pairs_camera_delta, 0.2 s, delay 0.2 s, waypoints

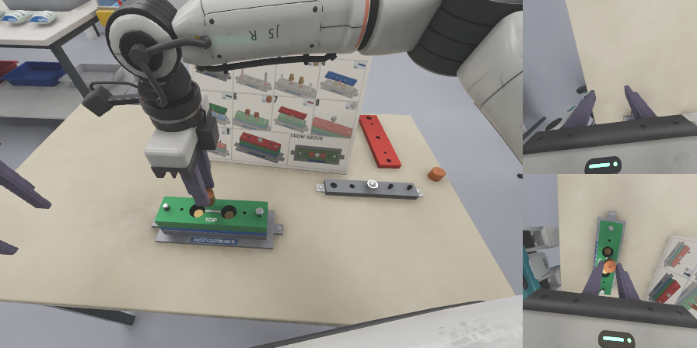R -106 32 419, 1 64 77, 6 -77 64, 29. L -389 81 367, 0 63 78, 6 -77 63, 70. Base. Camera 467, 0 -63 -77

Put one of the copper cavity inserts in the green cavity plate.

R: position x=-24 y=+16 z=+5 rotation rx=+0.3 ry=-0.5 rz=+0.3 grip=-10 | L: position x=+0 y=+0 z=+0 rotation rx=+0.1 ry=-0.3 rz=-0.5 | base forward=+0 left=+0 turn_left=+0.0
